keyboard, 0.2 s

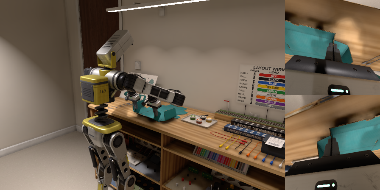R 99 579 1569, 19 96 20, -69 -1 73, 2. L -59 577 1732, 21 96 19, -70 1 72, 2. Base. Camera 647, 0 26 97, 100 1 0

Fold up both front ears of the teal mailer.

R> d6 w6 k6 j6 x2 L> d7 r1 w6 k5 e1 j6 x2
